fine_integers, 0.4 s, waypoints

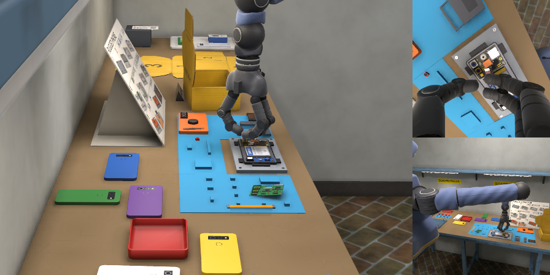R 778 -431 44, 1 0 -100, -93 38 -1, 8, tips 0 -16 159, 15 15 160, -15 14 160. Base. Camera 515 1228 622, 20 -92 -33, -97 -22 3
77753,-43069,4441,-17523,26020,-84,812,0,-1631,15861,1517,1471,15979,-1517,1392,15962,0,0,0

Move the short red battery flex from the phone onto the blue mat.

76318,-42631,3442,-18334,25550,87,791,0,-1638,15852,1517,1467,16058,-1517,1348,15957,-1,-14,-6
